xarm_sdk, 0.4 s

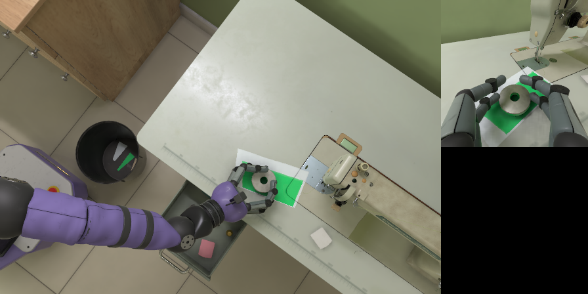R 510 -676 794, 84 -35 -41, -38 -92 0, 21, tips 18 -21 144, 18 16 143, -18 35 146, -18 -35 146. Camera 410 -615 1742, 10 8 -99, 59 -81 0
arm.set_servo_cartesian([510.2, -675.7, 794.2, -179.8, -66.0, -22.8])
arm.set_gripper_position(142)
arm.move_thumb(18.4, -21.0, 144.1)
arm.move_index(18.4, 16.1, 142.8)
arm.move_middle(-18.4, 34.6, 146.4)
arm.move_ring(-18.4, -34.8, 146.3)

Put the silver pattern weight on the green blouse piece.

arm.set_servo_cartesian([510.0, -674.9, 787.4, -179.8, -66.0, -22.8])
arm.set_gripper_position(144)
arm.move_index(18.4, 15.9, 142.8)
arm.move_middle(-18.4, 15.6, 142.4)
arm.move_ring(-18.4, -15.9, 142.3)
